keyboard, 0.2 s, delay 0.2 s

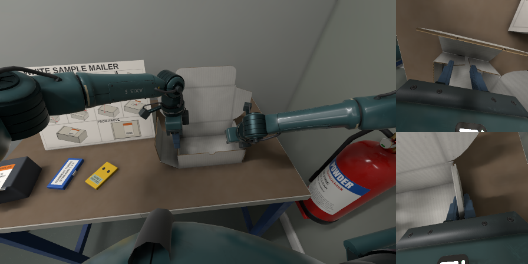R 149 474 447, -2 83 56, 99 -6 12, 11. L -73 427 396, 1 100 -5, -9 5 99, 39. Base. Head -11 45. Camera 1307, 0 70 71, 100 0 0

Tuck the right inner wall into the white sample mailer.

R> f1 x3
